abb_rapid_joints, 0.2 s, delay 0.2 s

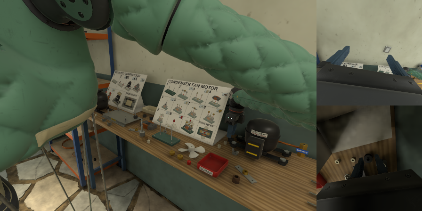R joints 37 58 -53 97 -114 79 -42, 719 -438 37, 1 6 -100, 96 -27 0, 33. L joints 17 55 21 143 -117 61 24, 594 370 670, 91 -41 -7, -41 -91 2, 110. Torso joints 822. Base. Camera -177 -509 459, 83 46 -31, 48 -87 0
T_ROB_R: MoveAbsJ [36.6,57.9,-53.3,97.0,-114.5,79.4,-42.4], vmax, fine, tool0;
T_ROB_R: g_MoveTo 33.2;
T_ROB_L: MoveAbsJ [17.3,55.3,21.2,142.6,-116.7,60.8,23.8], vmax, fine, tool0;
T_ROB_L: g_MoveTo 110.0;
Set_torso [821.7];
Set_base [0.0,0.0,0.0];

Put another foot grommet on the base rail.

T_ROB_R: MoveAbsJ [35.7,57.5,-54.1,96.4,-115.1,77.6,-45.2], vmax, fine, tool0;
